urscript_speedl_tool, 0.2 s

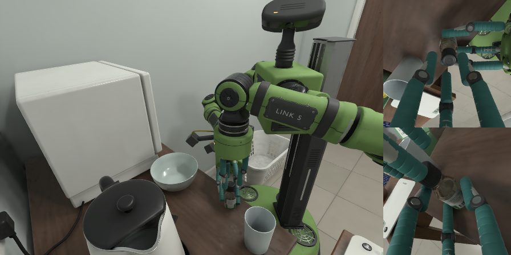R 83 418 367, -8 31 -95, -99 10 11, 41. L 76 351 361, 0 100 0, -22 -1 97, 31. Camera 1272, -3 48 88, 100 6 0

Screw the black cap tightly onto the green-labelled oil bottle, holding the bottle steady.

speedl(in_tool([0.003, 0.003, -0.002, 0.00, 0.00, 0.00]), a=5) # right
rq_move(126) # right
speedl(in_tool([-0.001, 0.000, -0.076, 0.00, 0.00, 0.00]), a=5) # left
rq_move(177) # left
